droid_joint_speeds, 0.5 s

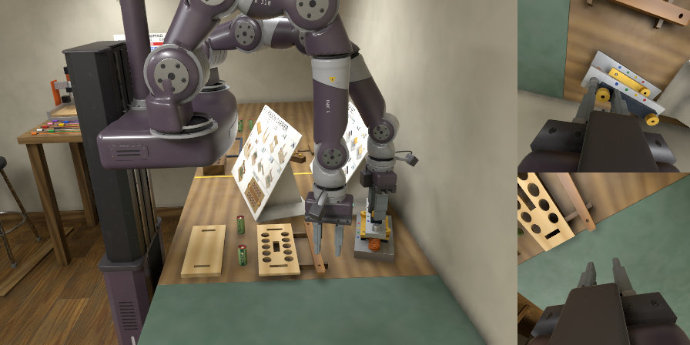R joints 2 30 58 90 3 2 -81, 349 -201 991, 0 0 -100, 97 -25 0, 33. L joints -25 74 6 68 1 32 -150, 504 -24 978, 0 -1 -100, -10 100 -1, 31. Torso joints 953. Base. Camera 213 -952 1488, -1 92 -39, 100 0 -3

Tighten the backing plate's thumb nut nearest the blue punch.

[0.00, 0.00, 0.00, 0.00, 0.00, 0.00, 0.00, 0.65, 0.00, 0.00, 0.02, -0.05, 0.00, 0.04, 2.16, 0.67, 0.000, 0.000, 0.000, 0.000]
